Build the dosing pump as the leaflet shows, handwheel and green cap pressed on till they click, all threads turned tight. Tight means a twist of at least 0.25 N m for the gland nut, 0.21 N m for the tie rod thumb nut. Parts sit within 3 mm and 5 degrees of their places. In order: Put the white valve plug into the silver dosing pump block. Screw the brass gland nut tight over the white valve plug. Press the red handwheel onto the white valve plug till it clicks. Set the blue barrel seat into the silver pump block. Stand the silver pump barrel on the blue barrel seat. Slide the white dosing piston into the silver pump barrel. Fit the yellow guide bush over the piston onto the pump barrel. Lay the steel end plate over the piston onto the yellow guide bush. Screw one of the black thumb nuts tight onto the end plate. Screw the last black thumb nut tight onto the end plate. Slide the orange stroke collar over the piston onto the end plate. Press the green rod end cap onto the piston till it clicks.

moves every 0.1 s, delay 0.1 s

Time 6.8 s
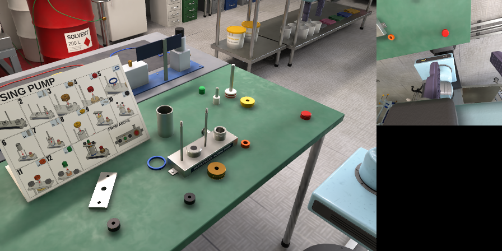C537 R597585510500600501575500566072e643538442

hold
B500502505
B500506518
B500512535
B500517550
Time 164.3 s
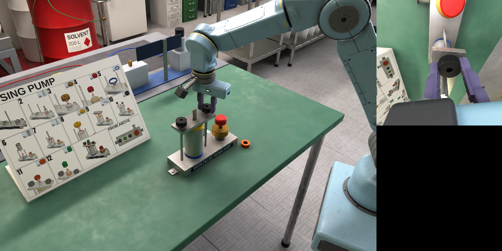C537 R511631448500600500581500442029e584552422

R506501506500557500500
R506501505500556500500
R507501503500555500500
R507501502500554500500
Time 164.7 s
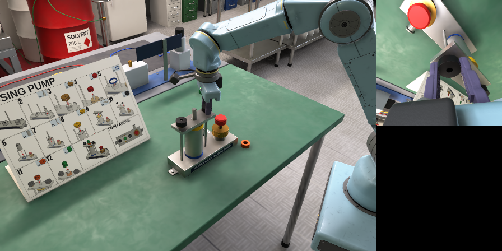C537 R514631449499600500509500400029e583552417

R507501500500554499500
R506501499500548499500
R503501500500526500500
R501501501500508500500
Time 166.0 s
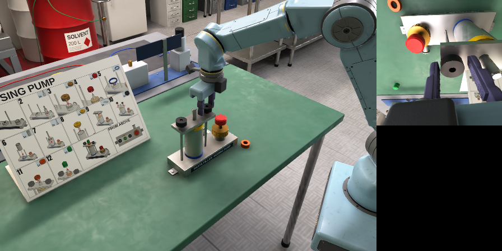C537 R517631450500600500439500421041e583552410

R495500504500457500500
R493500504500448500500
R491500501500447500500
R491500499500445500500e501502517
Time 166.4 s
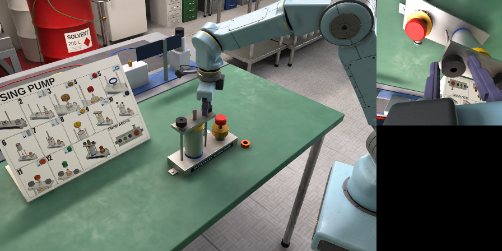C537 R515631451500600501488501401041e583552415

R491500497499444500500
R492500496499444500500
R493500493500444500500
R495500492500444500500
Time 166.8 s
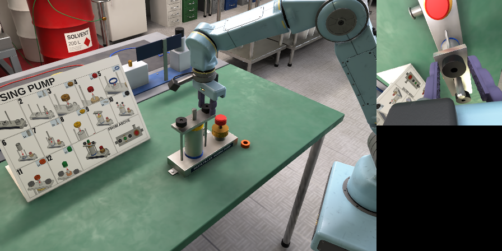C537 R511632450500600500567500426041e583553421

R497500491500443500500
R498500491500443500500
R500499491500444500500
R503500491499443500500
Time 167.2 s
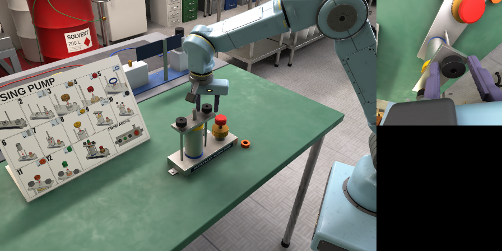C537 R509632446500600500600500501041e584553425

R505500492499443500500
R506500493500444500500
R506500494500445501500
R508501496500446500500
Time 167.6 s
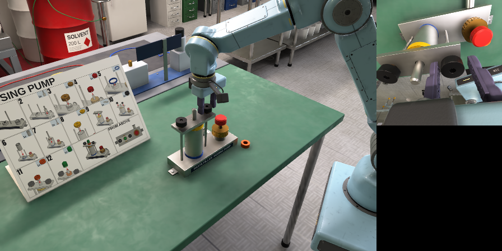C537 R511631442500600500565500576041e587552428

R509500498500447500500
R509500499500447500500
R508499501500448500500e510498513
R508500503500448500500
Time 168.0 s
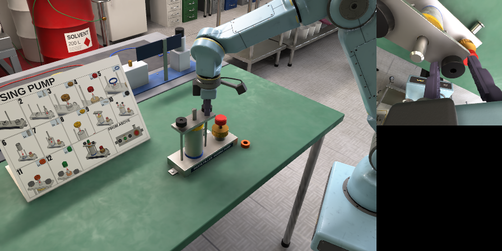C537 R515632441500600500488500599041e590551432

R507500505500448500500
R506500506500449500500
R505500507499449500500
R504500507499452500493
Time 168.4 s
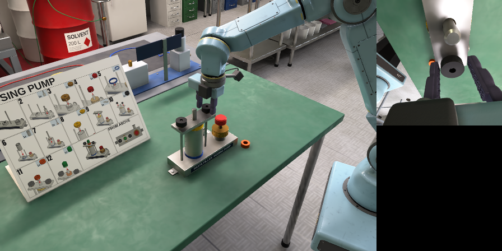C537 R518632443500600500421500562041e594551438

R501500505500470501500
R498500502500490500482
R497500500500499500500
hold
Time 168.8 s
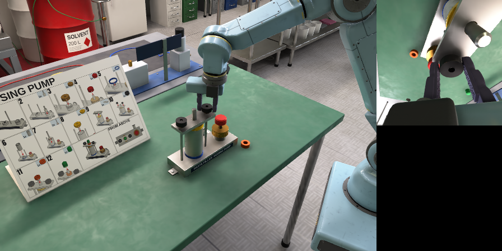C537 R518631445499600500402499520032e595551442

hold
R500500499500504500500
R499500497500522500500
R497500495500541500500
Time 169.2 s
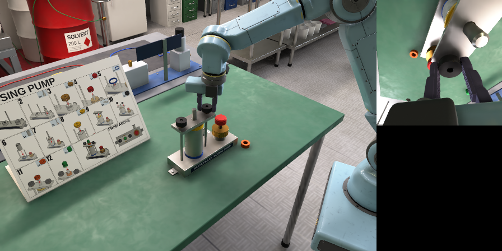C537 R518631445499600500403499522030e595551441

R496501495500550500500
R494501495500552500500
R493501496500553500500
R493501498500552500500
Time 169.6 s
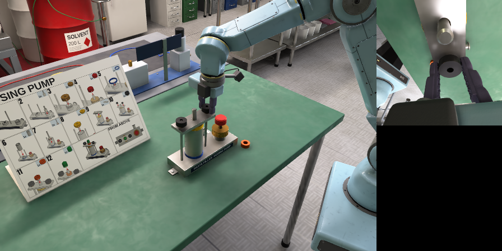C537 R517632443499600500440500580030e593550436

R492501499500554500500
R492501501500554500500e492503493
R492501502500554500500
R492501504500554500500
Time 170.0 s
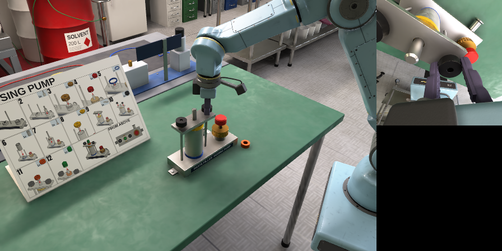C537 R514632442499600500516500599030e590551431

R493501505500556500500
R494501507500556500500
R495501508500557500500
R497501509500556500500
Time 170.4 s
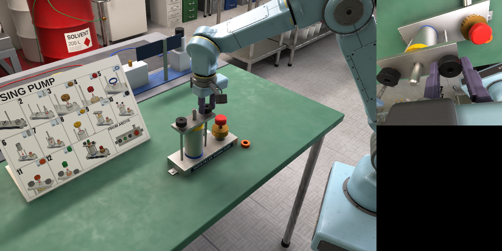C537 R511632444499600500584501555030e586552427

R499501509500556500500
R501501509500558500500
R502501509500558500500
R504501508500557500500
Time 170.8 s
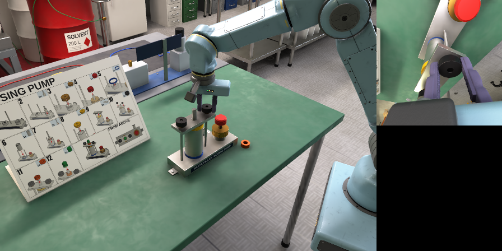C537 R511632447499600500596501473030e584552423

R505501507500557500500
R507501505500557500500
R507501504500557500500e500498492
R508501502500556500500
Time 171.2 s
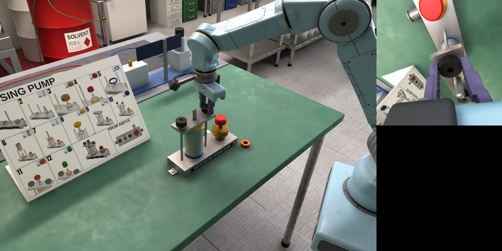C537 R512632449499600501542501409030e583552418

R508501501500554500500
R507501499500555500500
R506501498500549500500
R504501499500529500500
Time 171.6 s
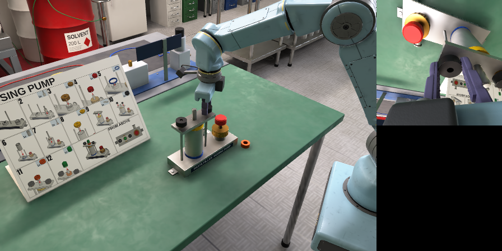C537 R516632449499600501461500408030e583551413

R501501500500509500500
hold
hold
R501501502500500500510
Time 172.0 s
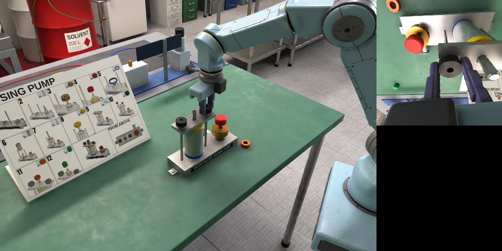C537 R516632449499600501438500421030e583551411

R502501503
hold
R500500500500495500500
R497500501500476500500
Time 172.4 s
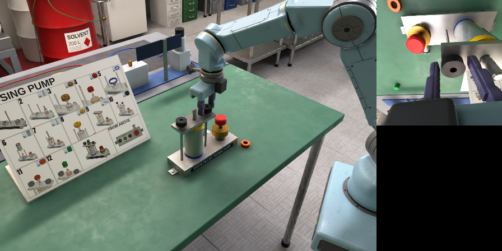C537 R517632450499600501438500422041e583551411

R494499504500457500500
R492499504500448500500
R491500501499446500500
R491501499499444500500
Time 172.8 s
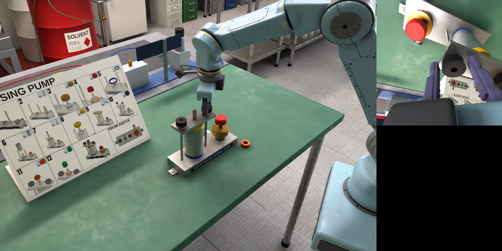C537 R515632451499600501487501401041e583552415

R491500498500444500500
R492500495500443500500
R493500493500444500500
R495500493500444500500
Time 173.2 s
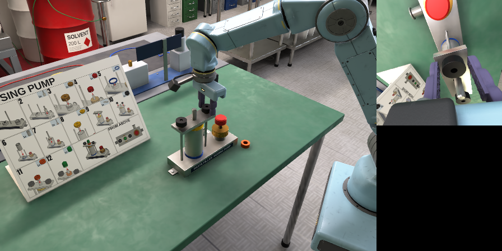C537 R511632449500600500567500426041e582553421

R496500492500443500500
R498500491500444500500
R500500490500443500500
R503500491500444500500e508498511
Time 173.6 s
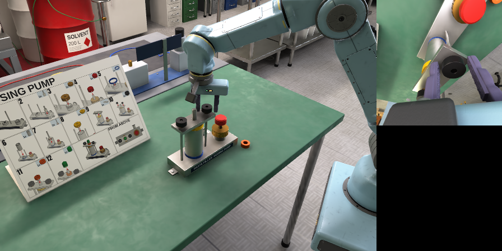C537 R509632446500600500600500502041e583553424

R505500492500444500500
R506499493499444500500
R507500493499445500500
R508501496500446500500
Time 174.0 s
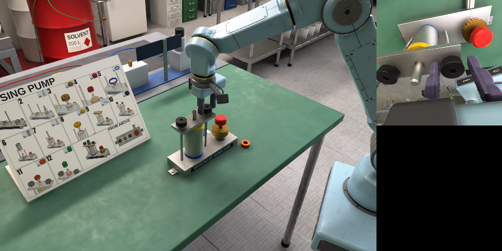C537 R511632442499600500564500577041e587552429

R509500498500446500500
R509499500500446500500
R508500502500446501500
R508500503500447500500
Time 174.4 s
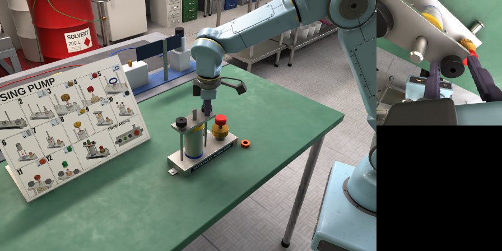C537 R515632441500600500487500599041e590551433

R507500504500448500500
R506500505500448500500
R505500507500448500500
R503500507500453500493e506504517
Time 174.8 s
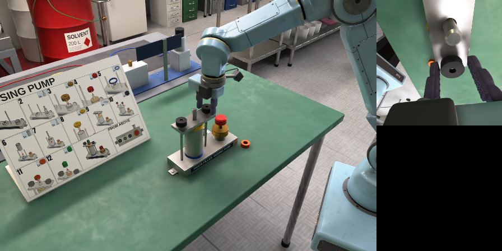C537 R518632443500600500420499561041e594551437

R500500505499473500500e502504512
R498500503499491500482e499502504
hold
hold
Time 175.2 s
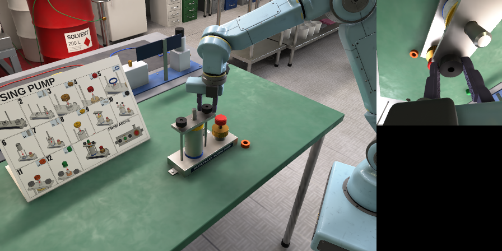C537 R518632445500600500402500520031e595552442

R500500499
R500500498500506500500
R499500496500524500500
R497500494500542500500
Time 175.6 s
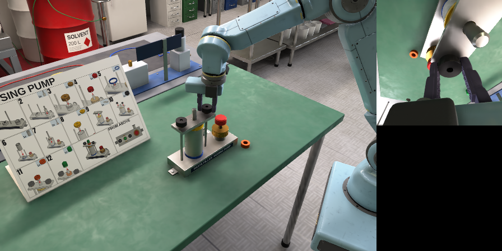C537 R518632445500600500403500523030e595552442

R495500494500551500500
R494500495500552500500
R493500496500553500500
R492500497500554500500
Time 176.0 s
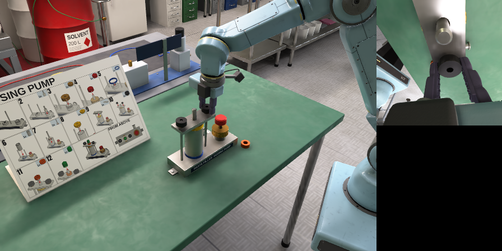C537 R517632443499600500440500580030e593551436

R491500499500554499500
R491500501500554499500
R491500503500555500500
R492500504500554500500e492503494
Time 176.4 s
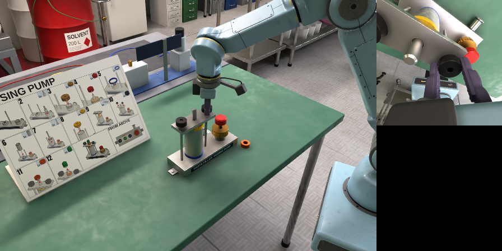C537 R514632442500600500518500598030e589551431

R492500506500555500500e493503495
R493500507500556500500
R495500509501556500500
R497500510501557500500
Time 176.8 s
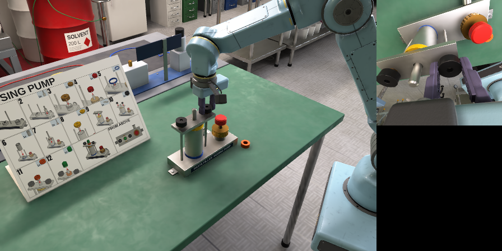C537 R511632443500600500584501554030e586552427

R498500510501557500500
R500500510501557500500
R502500510501558499500
R504500509500558499500
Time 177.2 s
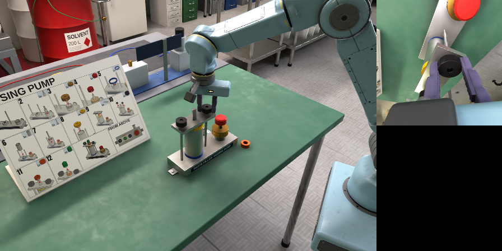C537 R511632446499600500596501471030e584552423

R506500508500557499500
R507500506500557499500
R508501505500557499500
R508501503500556499500
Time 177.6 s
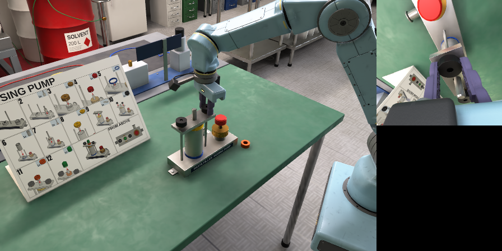C537 R512632449499600500541500409030e583552418

R508500501500555499500e501499490
R508500500500556499500
R507500499500547499500
R504500499500526500500
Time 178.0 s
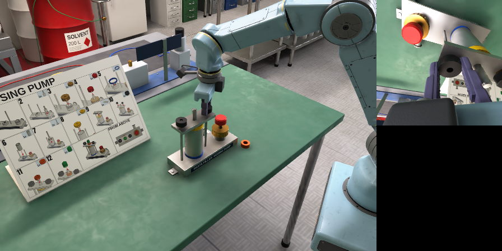C537 R515632449499600500459500409030e583552413

R502500500500509500500
hold
hold
R502500502500499500510
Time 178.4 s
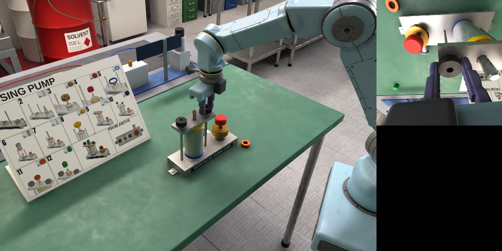C537 R516632449499600500438500421030e583552411

R502500502500499500511
R502500502
hold
hold
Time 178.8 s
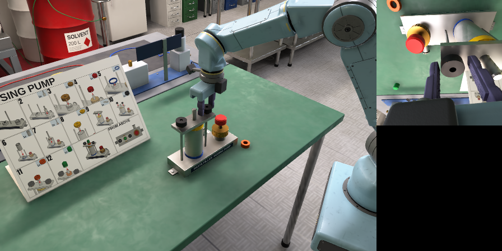C537 R517632450499600500438500421041e583551411

R499500500500496500500
R497500502500477500500
R494500504500457500500
R492500504500448500500
